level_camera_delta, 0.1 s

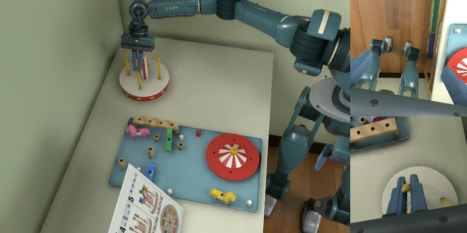R -143 930 877, -8 90 -43, -98 0 18, 7. L 420 810 392, 0 100 0, -91 0 40, 110. Base. Camera 1870, -1 82 58, 100 1 0

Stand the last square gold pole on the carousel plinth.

R500505500499500500493 B500500500
